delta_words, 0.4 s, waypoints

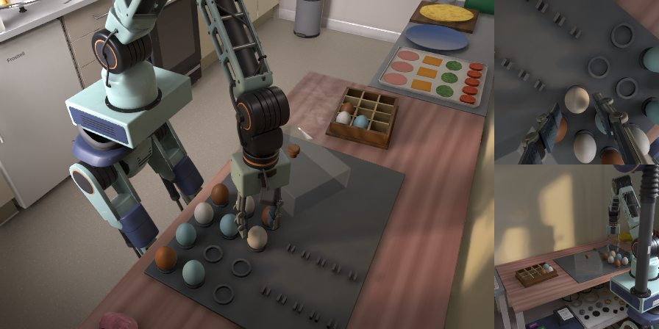R 24 636 519, 0 100 0, -93 0 -37, 52. Base. Camera 720, 0 67 74, 100 0 0

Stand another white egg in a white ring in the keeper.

R down 18 tipright 1 B500500500
